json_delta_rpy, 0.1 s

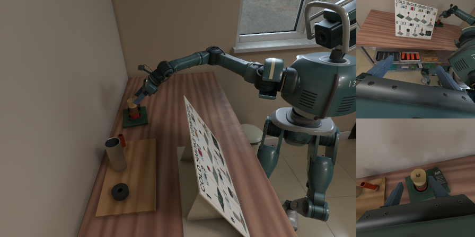R 226 -810 140, 33 -67 -67, -90 -44 1, 66. L 381 234 315, 12 -84 -52, -99 -16 4, 110. Base. Camera 971 -263 644, -74 -33 -58, -37 93 -5

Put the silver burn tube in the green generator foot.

{"right": {"position": {"x": 17.8, "y": 11.2, "z": 7.0}, "rotation": {"roll": 0.7, "pitch": 0.4, "yaw": 1.6}, "grip": 0.73}}
